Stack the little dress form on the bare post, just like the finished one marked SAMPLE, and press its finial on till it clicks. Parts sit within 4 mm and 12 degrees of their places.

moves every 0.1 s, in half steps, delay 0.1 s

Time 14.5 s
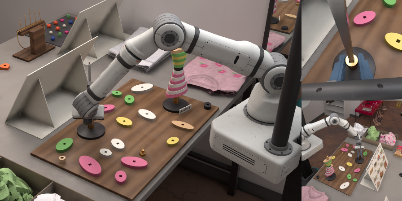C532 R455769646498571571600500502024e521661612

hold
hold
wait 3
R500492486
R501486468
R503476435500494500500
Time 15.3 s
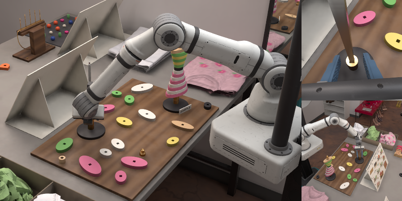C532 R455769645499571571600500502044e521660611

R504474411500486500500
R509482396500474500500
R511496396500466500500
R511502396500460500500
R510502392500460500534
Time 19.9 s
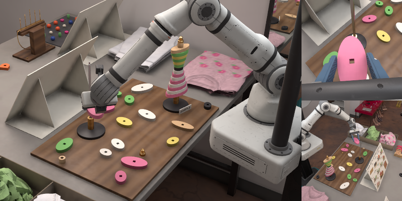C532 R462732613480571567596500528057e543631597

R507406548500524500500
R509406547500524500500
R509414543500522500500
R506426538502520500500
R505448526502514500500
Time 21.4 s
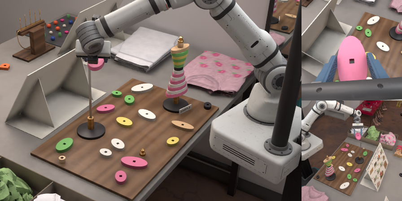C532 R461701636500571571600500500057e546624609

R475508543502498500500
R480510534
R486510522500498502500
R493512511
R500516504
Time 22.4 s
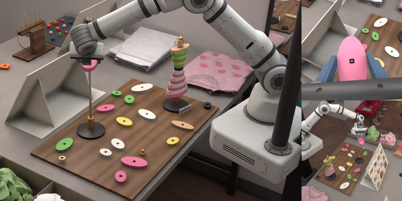C532 R454709646499571571600501502057e541629613

R500564498
R500584498
R500600498
R500612498
R500612498
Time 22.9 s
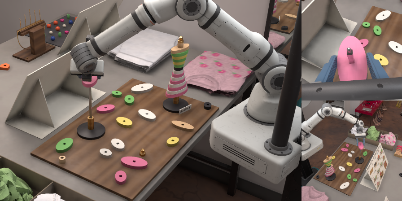C532 R454727646499570571600500501057e535636613

R500612498
R498608498
R498598498
R498582498
R498556498500498500500
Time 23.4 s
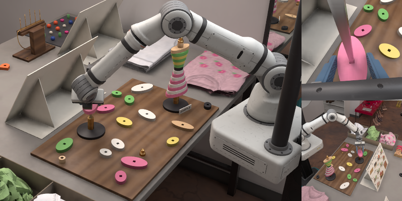C532 R455755646499570571600500501057e525651612

R498536498
R498520498
R498512498498500500521
hold
hold
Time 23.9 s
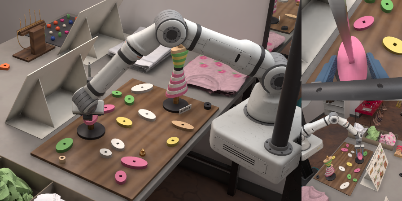C532 R455764646499571571600500502058e522658612

R500498500
hold
hold
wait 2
R502492486
R505484471
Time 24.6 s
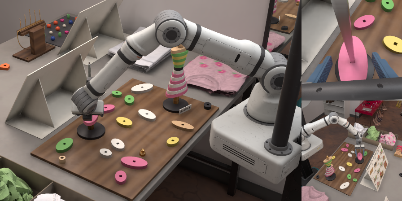C532 R454764645499571571600500502078e522657611

R521468451
R542458443
R572454458
R591460486500502500500
R596474528500508500500
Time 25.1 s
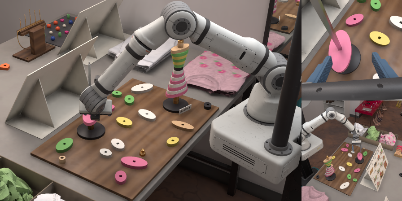C532 R465756635499571571600500502078e528648606

R587488561498516500497
R570504587498522498500
R551512601500526498500
R540518606500528498500
R534518607500530500500
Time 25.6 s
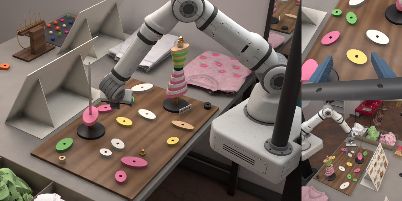C532 R483755654510571569599500486075e534638615

R532516607500530500500
R532514607500532500500
R532512607500532500500
R534514607500532500500
R532514607500534500500
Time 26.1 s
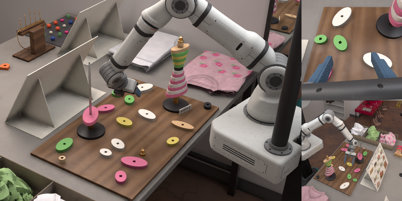C532 R492759684531572563590500456075e531643637

R528514608502536500500
R524516606502538500500
R523518604502538500500
R523518602502538500500
R523518598500538500500
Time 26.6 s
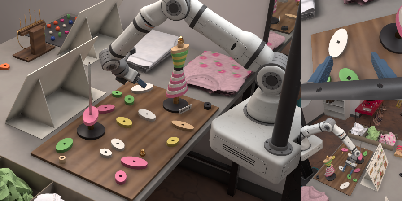C532 R498763708548571551573500431075e530652652

R520520588500534500500
R516524575502530500500
R511524549502520500500
R507522525502510500500
R503512510
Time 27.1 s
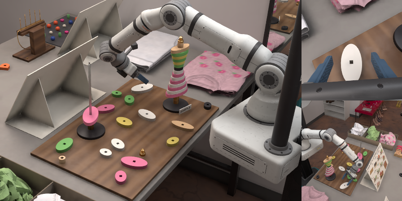C532 R502769727560571537553500415075e530668668

R502504502500500500500
hold
hold
R504514504500502500500
R509530507500504500500
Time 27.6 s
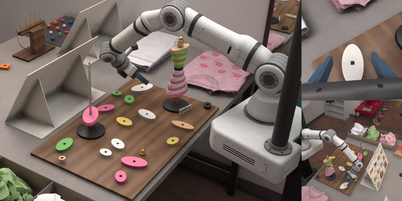C532 R502770727560571537553500415075e530669669

R509546507500504500500
R506550503
R502538500
R500522500500500500460
R500510500500500500460
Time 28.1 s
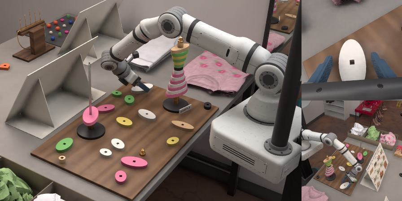C532 R504780729561571536551500414075e529677671

R502508500500500500460
R500504500500500500460
R500500500500500500460
R500500500500500500490
R500500500500500500490
R500500500500500500490
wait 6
R500484498
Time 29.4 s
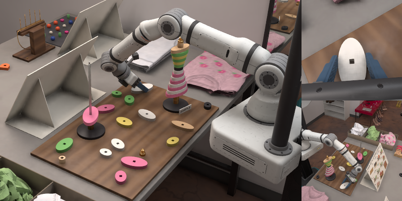C532 R504782729561571536550500414054e529679672

R501464492500502500500
R501436472500512502500
R504420445498524504500
R502414421498534504500
R502418405496544504500
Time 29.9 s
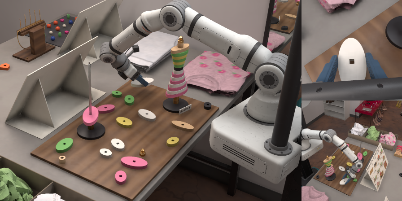C532 R504768721563572529541501409054e530669669

R495422398496550504500
R487424401498556504500
R476426412498558502500
R467430423498558500500
R461436434498558498500
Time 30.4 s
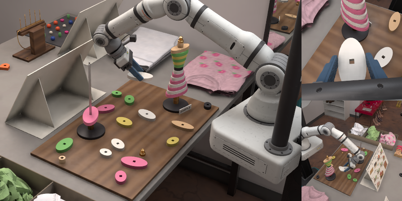C532 R500749698567575499497501400054e532656663

R455438440498558498500
R452438447498560498500
R452438447498560498500
R454438445498558498500
R455436440498558498500
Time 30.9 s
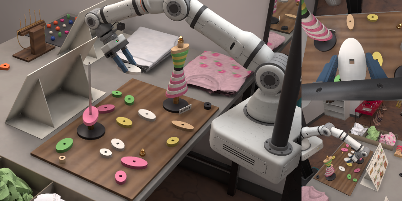C532 R489733683558574466449501414054e532657663

R457434438498558498500
R457434438496558500500
R455434438496558500500
R453434441498560500500
R451434441498560498500
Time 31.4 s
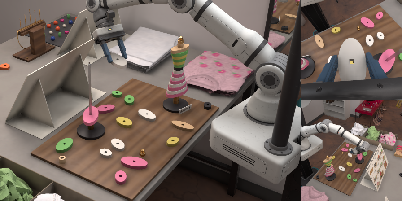C532 R476715666532573439411500454054e537646661

R452434443496558500500
R456440448496552500500
R461448456496546500500
R472462469498534500500
R482476480498522500500
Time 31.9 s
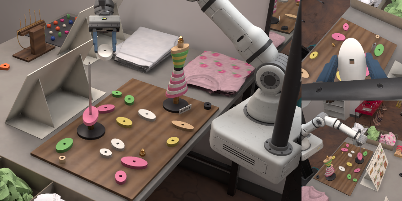C532 R466702655506571430400500492054e543636657

R493488491
hold
hold
hold
R482504484
R464506468
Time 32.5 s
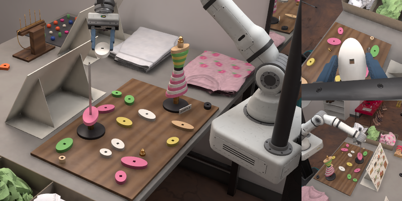C532 R465700653501571429400500498054e545633655

R455510457
R459510458500502502500
R468512469
R478512478
R487516489
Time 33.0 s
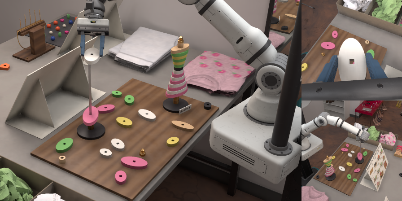C532 R456703644501571429400500499054e539638652

R496518496
R500518500
R502520500
R502526500
R500532500
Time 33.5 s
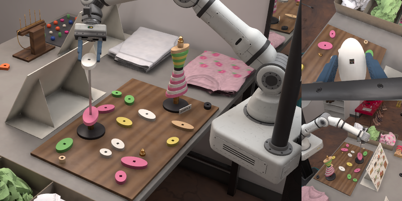C532 R454707643500571429400500499054e537640651

R500546500
R500564500
R500586500
R498600500
R498610500
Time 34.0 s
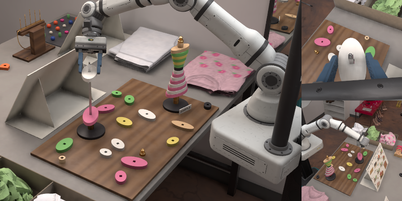C532 R454722643501571429400500499054e534645653

R498612500
R498612500
R498608500
R498588500
R498566500
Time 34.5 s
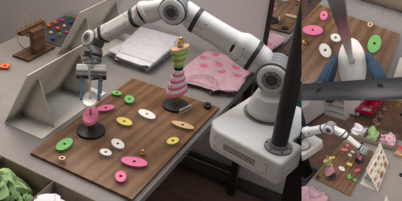C532 R454750643501571429400500499054e528659655

R498540500
R498526500
R498512500
R498508500500500500521
hold
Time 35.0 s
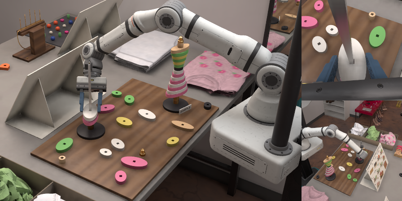C532 R454761643501571429400500499054e525666656

hold
hold
hold
hold
hold
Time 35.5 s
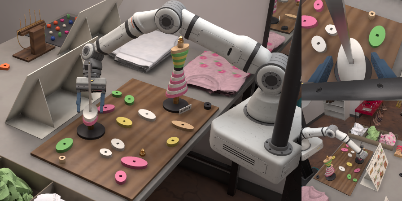C532 R454761643501571429400500499075e525666656

hold
R502492514
R505482532
R522464552502502500500
R547452559506502499500
R579448542508500501500
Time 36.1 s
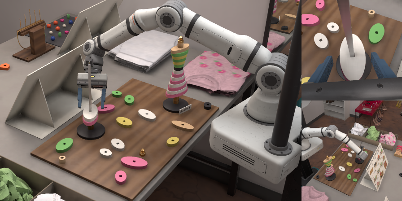C532 R456758649501571430400500499075e527664659

R600458511510494501500
R603480469510480501500
R596504435508464499490
R583524413506454499500
R572530402504450500500
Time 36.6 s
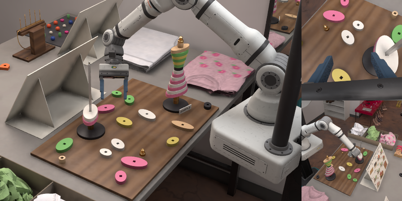C532 R478750648508576436401499487075e537643657

R569528398504448500500
R565526398502446500500
R558526401500446498500
R546526406498444498500
R529526416498444496500
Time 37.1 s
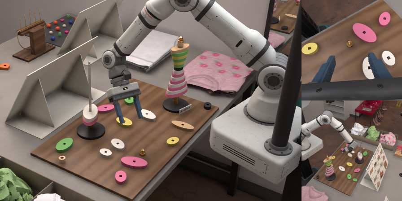C532 R495757623535578447417500445065e534640640

R514524426495444494500
R501524434495444492500
R495526438495444492500
R492526445497450492500
R491528455497456492500
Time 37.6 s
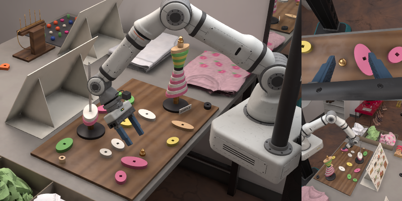C532 R499764604560574469454500411065e525650622

R493528471497470494500
R496526484500484498500
R499514494500494500500
hold
hold
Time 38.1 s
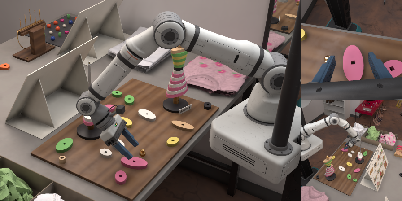C532 R498770597569571483476500403065e521660613

hold
R506514499
R512528497
R512544497
R506548497
R504540500
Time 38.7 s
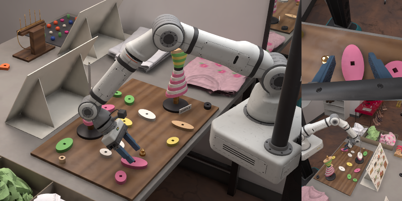C532 R499775597568571483476500403065e520662613

R500524500500500500460
R500512500500500500460
R500506500500500500460
R500502500500500500460
R500500500500500500490
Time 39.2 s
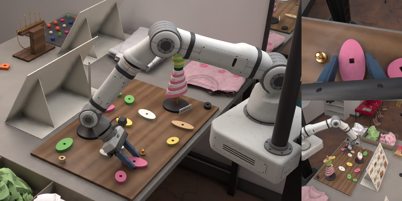C532 R500781597569571483476500403051e518667612

R500500500500500500490
R500500500500500500490
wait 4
R500486500
R500466502500502502500
R501436508500512502500
R500412516500524502500
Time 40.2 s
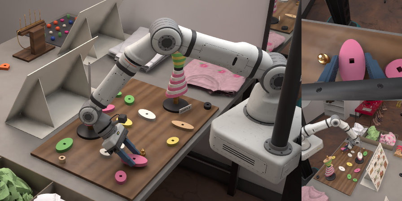C532 R500775597568571481473500404050e520661613

R495398527500536504500
R492398533502546504500
R486400540502552504500
R483402546500552502500
R475404551500550500500
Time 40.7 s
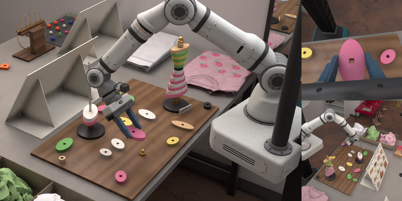C532 R497752605555574461441500419050e529644623

R470406554500548498500
R466408556498546498500
R464408558498544498500
R462410558498544500500
R462410558498546500500
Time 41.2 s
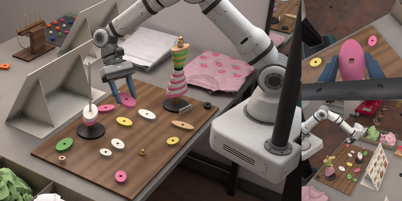C532 R489728619534573441414500450050e541630636

R462410558496548498500
R464410558496546498500
R466418554496542500500
R471430545498536500500
R479448532498528500500
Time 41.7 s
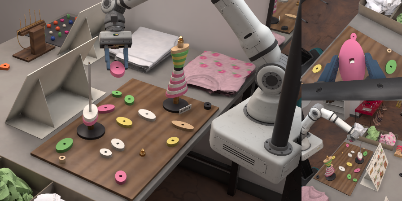C532 R479706634509571430401500487050e551623644

R486468522498518500500
hold
R498496504500502500500
R500500500
hold
R496500500
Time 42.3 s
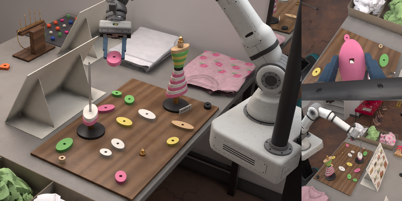C532 R477700638501571429400500499050e555620646

R478500504
R459502511
R447504514
R443506516
R445506514500502500500
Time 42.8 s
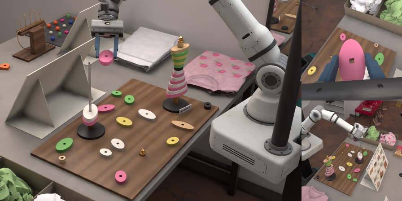C532 R468701640501571429400500498050e550625648

R447506514
R453506513
R459508511
R471508507
R480510504
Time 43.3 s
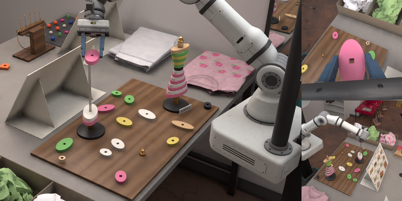C532 R456703643501571429400500499050e540636651

R492512503
R498516500
R500518500
R500522500
R500526500
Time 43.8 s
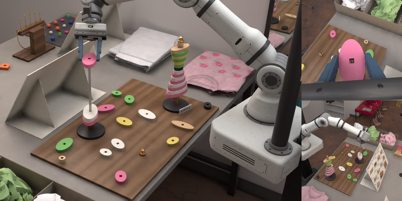C532 R454707644501571429400500499050e538640652

R500532500
R500548500
R500564502
R500584502
R500602502
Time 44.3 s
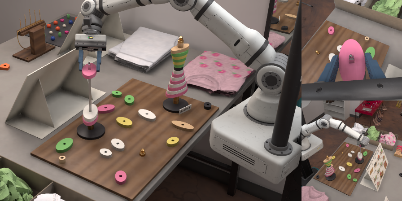C532 R454719643501571429400500499050e535643652

R498610502
R500612502
R500610502
R500604502
R498578502
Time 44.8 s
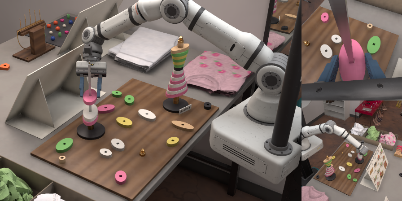C532 R454747643501570429400500499050e529656655

R498550502
R500524502
R498514502
R498506502
R498504502500500500521
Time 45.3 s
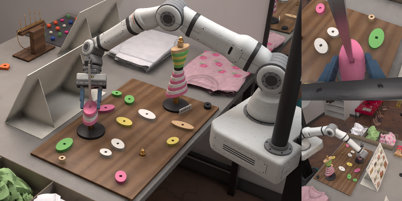C532 R454757643501571429400500499050e526663656

hold
hold
hold
hold
hold
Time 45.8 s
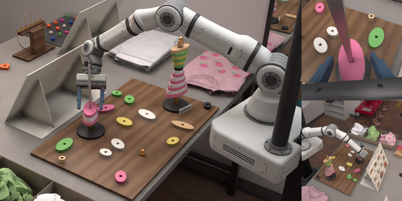C532 R454758644501571429400500499071e526664656

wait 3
R501492512
R503484528
R512470551502498500500
R523460566502492500500
R549460565502482502500
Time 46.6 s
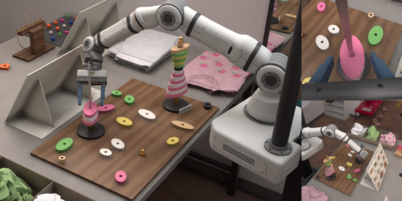C532 R455755649501571430400500499071e527663659

R574472552502472500500
R587494539500466500500
R588516535500464498497
R588532533500462498500
R588536531500462498500
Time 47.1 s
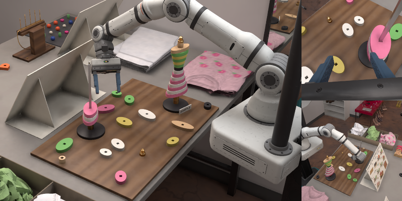C532 R472750662517572432403500476071e532658665

R588536529500462498500
R586538529500462498500
R586540529500462500500
R584544529500462500500
R577542526500466500500
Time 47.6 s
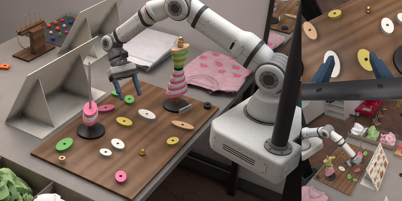C532 R496761671540571442418500443068e534658669

R565542521500472498500
R542536514502482498500
R521528508
hold
R502506500500498500500
